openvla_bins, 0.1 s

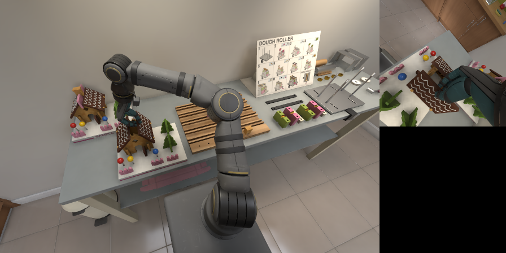R -200 -15 582, 43 43 79, -84 52 18, 3, tips 12 32 105, 18 48 105, 3 48 105. Base. Head -18 52. Camera 1469, 0 -62 -79

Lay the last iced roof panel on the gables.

128 128 128 128 128 128 6 128 122 130 129 131 129 127 130 129 128 128 128 128 128
